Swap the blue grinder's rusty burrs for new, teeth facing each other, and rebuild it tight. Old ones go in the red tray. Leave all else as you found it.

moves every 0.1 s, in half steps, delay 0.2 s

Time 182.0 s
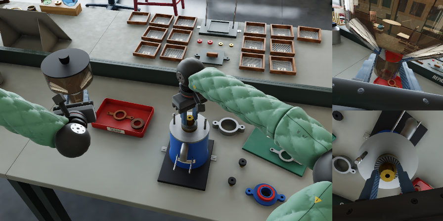C546 R513704431500600500433500426035e581633325 L425661425482516597598500519047e322600391

R500496498500388500500
R499498496500388500500e503532512
R500498498500388500500
R500498498500386500500e499524513
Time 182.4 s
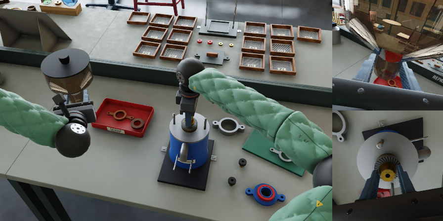C546 R514704431500600500505500400035e582638325 L425661426482516597598500519047e322600391

R498498499500390500500
R498496499500390500500
R500496498500388500500e499526513
R500498498500388500500
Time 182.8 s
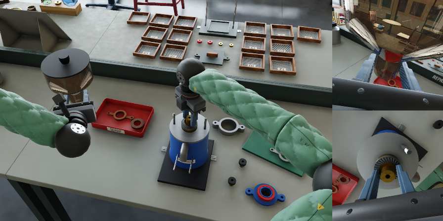C546 R514704431500600500569500427035e583642326 L425661426482516597598500519047e322600391

R498496499500394500500
R497498497500434500500e496518511
R500496498500474500500
hold
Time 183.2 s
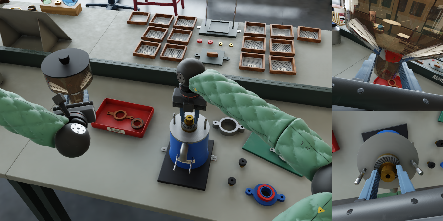C546 R514704431500600500600500496035e584645326 L425661426482516597598500519047e322600391

hold
R500498498500506500465
R500498498500518500500
R500498498500552500500
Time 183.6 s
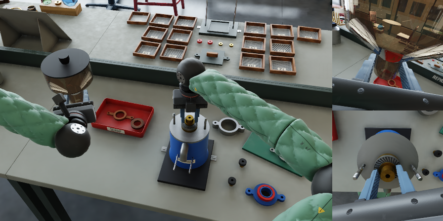C546 R514704431500600500600500497029e584645326 L425661425482516597598500519047e322600391

R498498499500588500500e490488509
R498498499500608500500
R498498499500610500500
R500498498500612500500e492492508
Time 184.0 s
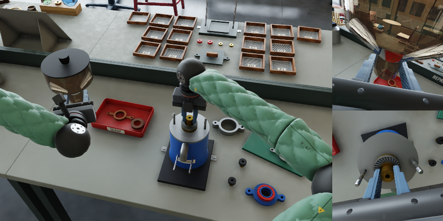C546 R514704431500600500590500456024e583642326 L425661425482516597598500519047e322601391

R500498498500610500500
R498498499500612500500e488484509
R498498499500614500500
R498498499500612500500
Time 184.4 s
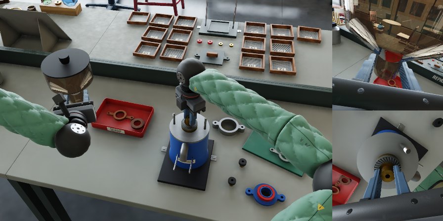C546 R514704431500600500522500402024e583639325 L425661425482516597598500519047e322601391

R498498499500612500500e488486509
R498498499500610500500
R498498499500610500500
R498498499500612500500e486482509
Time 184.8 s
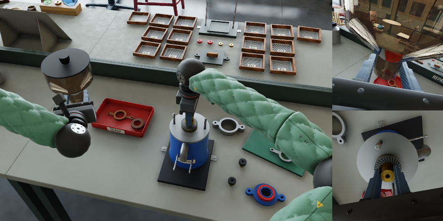C546 R514704431500600500446500416024e581634325 L425661425482516597598500519047e322601391

R498498499500612500500
R498498499500612500500
R498498499500612500500e484482510
R498498499500612500500
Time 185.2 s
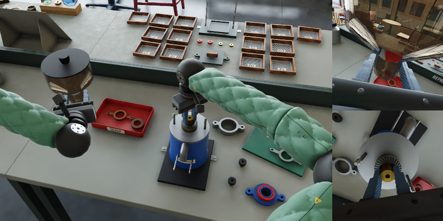C546 R514704431500600500402500479024e580629324 L425661425482516597598500519047e322601391

R498498499500610500500e482478510
R498498499500612500500
R498498499500612500500e480476511
R498498499500612500500
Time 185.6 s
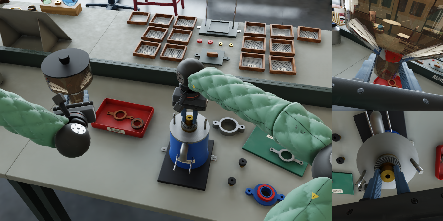C546 R514704431500600500411500546024e577623324 L425661426482516597598500519047e322600391

R498498499500612500500
R500498498500610500500e476474510
R500498498500610500500
R500498498500612500500
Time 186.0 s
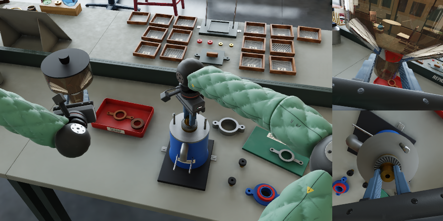C546 R514704431500600500470500596024e573616324 L425661426482516597598500519047e322600391

R500498498500604500500
R500498498500568500500
R500498498500528500500
hold
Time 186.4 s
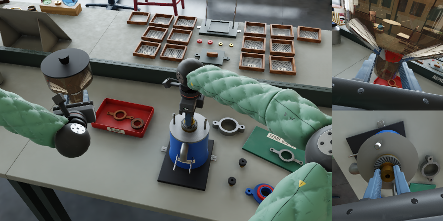C546 R514704431500600500546500589024e569610323 L425661426482516597598500519047e322601391

hold
R500498498500494500510
R500498498500482500500e497512513
R500498498500444500500
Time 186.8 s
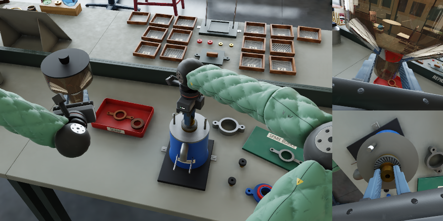C546 R514704431500600500548500588024e569610323 L425661426482516597598500519047e322601391

R498494499500408500500
R500496498500388500500
R501498498500384500500e518546514
R501498496500386500500
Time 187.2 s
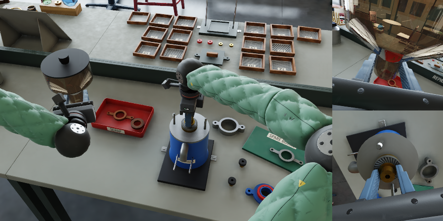C546 R513704431500600500493500600034e573616324 L425661426482516597598500519047e321601391

R497496497500386500500
R500498498500386500500e511542514
R500496498500384502500
R500496498500386500500
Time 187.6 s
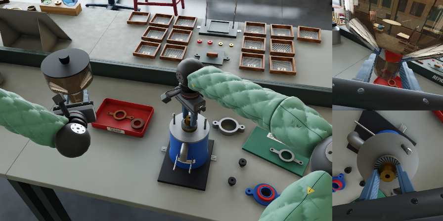C546 R513704431500600500429500571034e576623324 L425661425482516597598500519047e322601391

R500498498500386500500e508538515
R500498498500386500500
R498496499500386502500e505534513
R500498498500384500500
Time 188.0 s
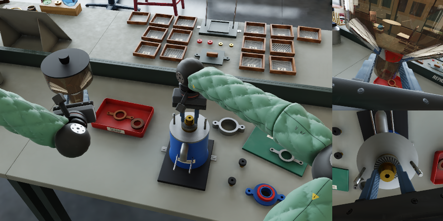C546 R514704431500600500401500487034e579629324 L425661426482516597598500519047e322600391

R500496498500386500500e503532514
R498498499500386500500
R498498499500386500500e503530512
R500498498500384500500
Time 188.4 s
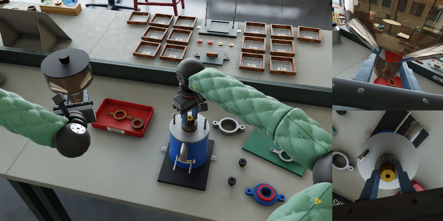C546 R514704431500600500433500425034e581634325 L425661426482516597598500519047e322600391

R500496498500384500500e501528512
R500496498500386500500
R500496498500386500500e501528512
R500498498500384500500
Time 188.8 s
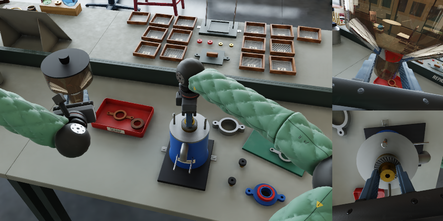C546 R514704431501600500519500402034e582639325 L425661426482516597598500519047e322600391

R500498498500384500500e499526513
R499498496500386500500
R498496499500386500500e497524513
R498496499500386500500
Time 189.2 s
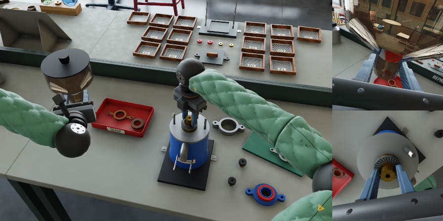C546 R514704431500600500585500448034e584643326 L425661426482516597598500519047e322600391

R498496499500392500500e495520514
R500498498500430500500
R500496498500472500500
hold
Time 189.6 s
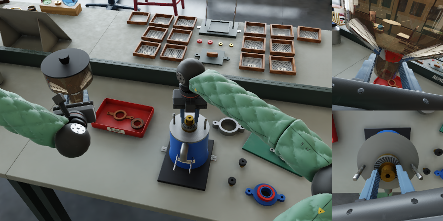C546 R514704431500600500599500515034e584646326 L425661426482516597598500519047e321601391

hold
R498496499500508500465
R498496499500520500500
R500498498500554500500
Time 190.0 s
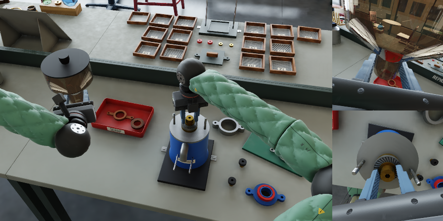C546 R514704431500600500599500515034e584646326 L425661426482516597598500519047e321601391

R500498498500590500500e492490508
R500498498500610500500
R498498499500614500500
R498498499500616500500e490488509
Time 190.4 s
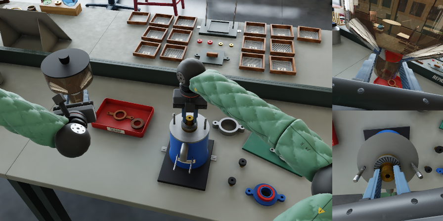C546 R514704431500600500596500471025e584643326 L425661425482516597598500519047e322600391

R498498499500614500500
R498498499500616500500
R498498499500616500500e490488509
R498498499500614500500
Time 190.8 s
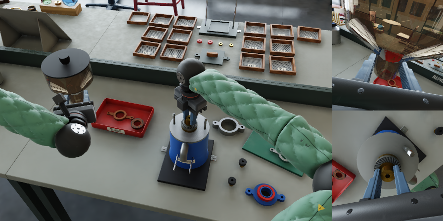C546 R514704431500600500534500406025e583640325 L425661425482516597598500519047e322601391

R498498499500616500500
R498498499500616500500e488486509
R498498499500614500500
R498498499500616500500e484480510
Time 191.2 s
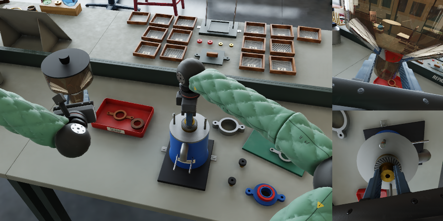C546 R514704431500600500465500406025e582636325 L425661425482516597598500519047e322600391

R498498499500614500500
R498498499500616500500e484480510
R498498499500616500500
R498498499500618500500e482478510
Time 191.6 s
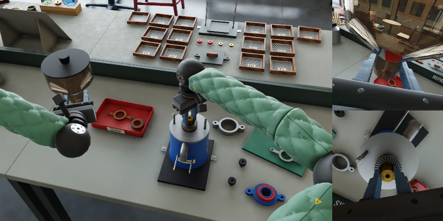C546 R514704431500600500408500461025e580630324 L425661425482516597598500519047e322601391

R498498499500616500500
R498498499500616500500
R498498499500614500500e482478510
R498498499500616500500
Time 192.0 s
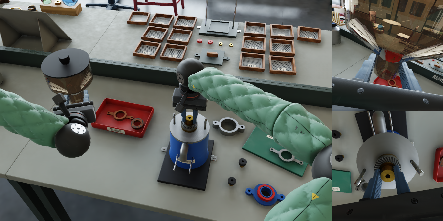C546 R514704431500600500414500550025e577625324 L425661426482516597598500519047e322601391

R498498499500614500500e476472512
R500498498500614500500
R500498498500614500500
R500498498500616500500e472472511
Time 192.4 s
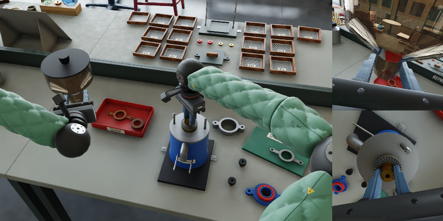C546 R514704431500600500477500597025e574617324 L425661425482516597598500519047e322600391

R500498498500606500500
R500498498500572500500
hold
hold
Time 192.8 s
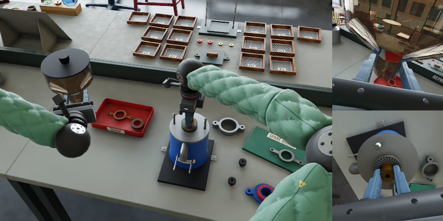C546 R514704431500600500546500589025e570611323 L425661426482516597598500519047e322601391

hold
R500498498500494500510
R500498498500482500500
R500498498500446500500
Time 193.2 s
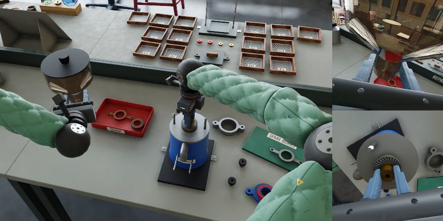C546 R514704431500600500547500588025e570611323 L425661426482516597598500519047e322601391

R500498498500408500500
R500496498500390500500e518544514
R500496498500386500500
R499496496502384500500
